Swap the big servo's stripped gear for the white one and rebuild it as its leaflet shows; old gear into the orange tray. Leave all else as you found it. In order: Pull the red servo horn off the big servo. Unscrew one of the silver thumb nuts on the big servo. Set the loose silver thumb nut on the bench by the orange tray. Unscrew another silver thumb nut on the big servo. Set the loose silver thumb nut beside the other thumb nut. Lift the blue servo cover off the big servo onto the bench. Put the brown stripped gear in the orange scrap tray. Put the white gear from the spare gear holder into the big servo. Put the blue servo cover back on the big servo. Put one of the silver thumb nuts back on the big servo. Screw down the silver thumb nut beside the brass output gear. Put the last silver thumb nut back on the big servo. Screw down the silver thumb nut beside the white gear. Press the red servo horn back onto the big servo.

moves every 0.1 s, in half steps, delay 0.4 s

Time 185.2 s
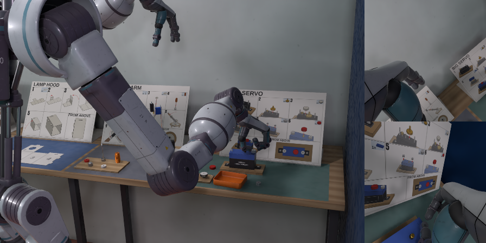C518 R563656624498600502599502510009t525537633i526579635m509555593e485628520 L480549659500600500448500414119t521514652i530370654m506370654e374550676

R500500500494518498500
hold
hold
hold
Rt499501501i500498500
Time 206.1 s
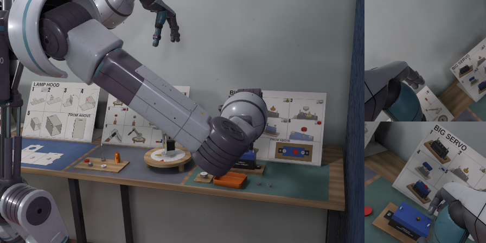C518 R555651623500600500532500595034t524521639i523595640m509555593e518596487 L480549659500600500448500414119t521514652i530370654m506370654e374550676

hold
hold
hold
R500520502
R498540502
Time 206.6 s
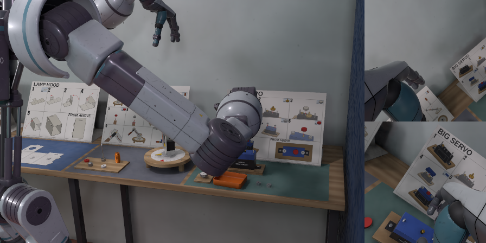C518 R553651629500600500532500595034t524521639i523595640m509555593e517599494 L480549659500600500448500414119t521514652i530370654m506370654e374550676

R498552500
R500544500
R500534500
R498524498
hold
R500504500
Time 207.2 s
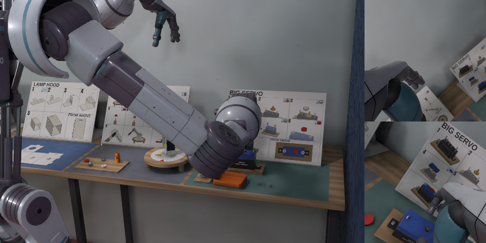C518 R553657629500600500532500595034t524521639i523595640m509555593e515601494 L480549659500600500448500414119t521514652i530370654m506370654e374550676

hold
R500502500m499500501
Rt500502497i500498497
Rt500505494i501495495m500500501
hold
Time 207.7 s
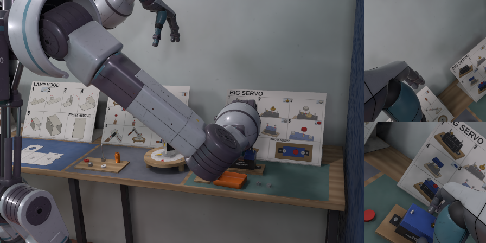C518 R553662629500600500532500595034t524521639i523595640m509555592e514603495 L480549659500600500448500414119t521514652i530370654m506370654e374550676

Rt500502499i501496498
Rt500498503i501496500
Ri501495500
Ri500495500
Rt500504498i500498499m500499499
Rt501509497i501495498m500500496
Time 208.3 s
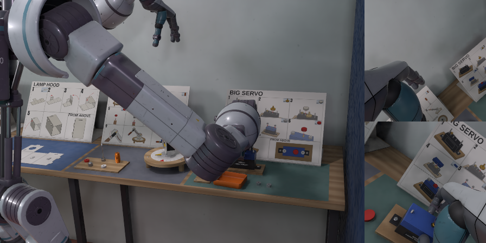C518 R553662629500600500532500595028t524524634i525590635m509555593e514603495 L480549659500600500448500414119t521514652i530370654m506370654e374550676

Rt501512496i501492496
Ri501492497m500500496
R500490500t501509496i501492498m500500496
R500482500t501508497m500500496
R500478500t501505498i501494499m500500496
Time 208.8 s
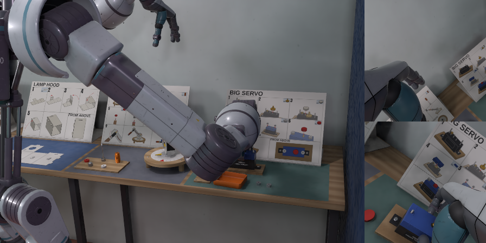C518 R553663629500600500532500595026t524525635i525586635m509555590e514603495 L480549659500600500448500414119t521514652i530370654m506370654e374550676

R500478500t500505498m500500496
R500478502m500500496
R500478500m500500496
R500478500
R504476500t500504498m500501498
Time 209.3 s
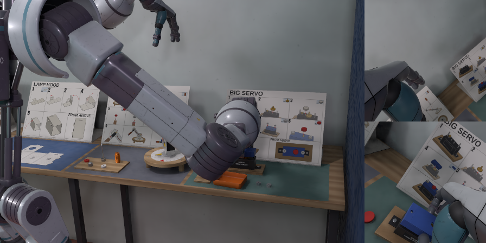C518 R553660629500600500532500595025t524526634i525587635m509555584e514602494 L480549659500600500448500414119t521514652i530370654m506370654e374550676

R514468494
R530462486
R556470473
R580486463
R595498455t500505498i501492497
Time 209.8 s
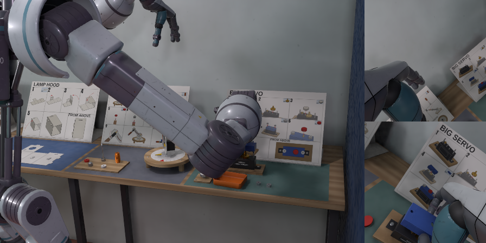C518 R553653629500600500532500595025t524526634i525587635m509556579e516600494 L480549659500600500448500414119t521514652i530370654m506370654e374550676

R601502453t500506498i501491497
R601504453t500507498i501490497
R595510455t500508497i502489496
R572540465t500509497
R544574479t500510497i502488496
